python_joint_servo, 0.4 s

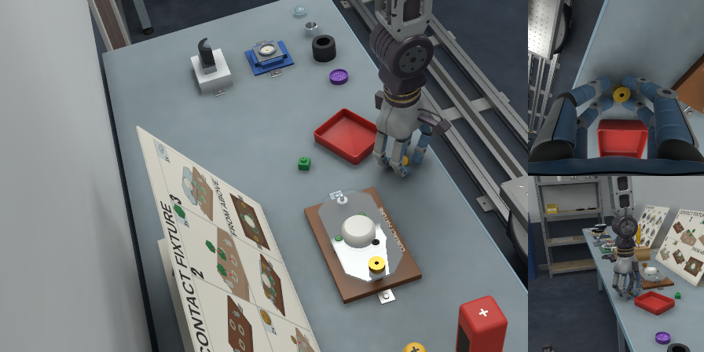R joints -9 62 115 6 3 -27, 593 76 13, 0 1 -100, 87 50 0, 15, tips 18 -14 145, 18 17 145, -18 16 145, -18 -13 145. Torso joints 595. Base. Camera 940 869 924, -8 -68 -72, -95 28 -16
arm.servo_j([-0.165, 1.087, 2.003, 0.112, 0.055, -0.472])
arm.gripper.move(0.015)
arm.move_thumb(0.018, -0.014, 0.145)
arm.move_index(0.018, 0.017, 0.145)
arm.move_middle(-0.018, 0.016, 0.145)
arm.move_ring(-0.018, -0.013, 0.145)
torso.move(0.595)
base.move(0.000, 0.000, 0.000)

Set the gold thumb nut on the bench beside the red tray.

arm.servo_j([-0.165, 1.092, 2.000, 0.116, 0.052, -0.476])
arm.gripper.move(0.022)
arm.move_thumb(0.018, -0.019, 0.147)
arm.move_index(0.018, 0.018, 0.147)
arm.move_middle(-0.018, 0.018, 0.147)
arm.move_ring(-0.018, -0.020, 0.146)
